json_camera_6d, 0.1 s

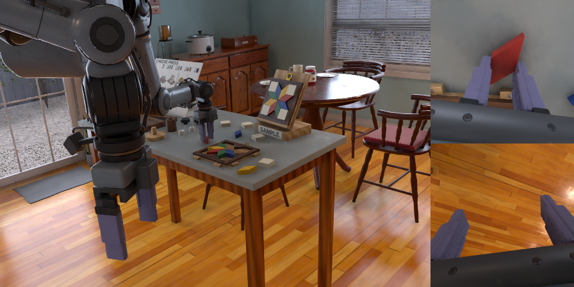R -123 131 630, 7 94 34, 28 -34 90, 94. L -36 -28 1798, 7 94 34, 78 -26 56, 30. Base. Camera 607, -7 -94 -34
{"right": {"position": [-0.123, 0.131, 0.630], "rotation": [-0.959, -0.034, 0.281, 0.276, -0.341, 0.899], "gripper": 0.094}, "left": {"position": [-0.036, -0.028, 1.798], "rotation": [-0.616, -0.228, 0.754, 0.785, -0.260, 0.563], "gripper": 0.030}, "base": [0.000, 0.000, 0.000]}

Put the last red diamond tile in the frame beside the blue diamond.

{"right": {"position": [-0.123, 0.131, 0.630], "rotation": [-0.959, -0.034, 0.281, 0.276, -0.341, 0.899], "gripper": 0.094}, "left": {"position": [-0.028, -0.045, 1.781], "rotation": [-0.657, -0.214, 0.723, 0.751, -0.272, 0.601], "gripper": 0.000}, "base": [0.000, 0.000, 0.000]}
